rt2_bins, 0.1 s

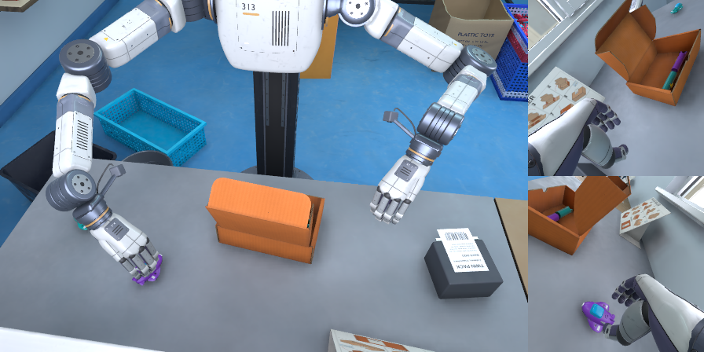R 679 -221 834, 0 0 -100, 36 93 0, 46, tips 15 17 124, 21 77 126, 3 78 126, -13 78 121, -27 80 109. L 504 327 896, 0 0 -100, -80 61 0, 37, tips 15 -21 124, 21 -73 125, 4 -73 125, -13 -73 122, -27 -76 109. Base. Camera 1093 137 1608, -67 -11 -74, -14 99 -1

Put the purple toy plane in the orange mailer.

0 128 129 120 128 128 130 133 128 128 128 128 128 128 128 128 128 128 128 128 128 128 128 128 128 128 128 128 128 158 128 128 128 128 128 128 128 128 128 128 128 128 128 128 128 128 128 128
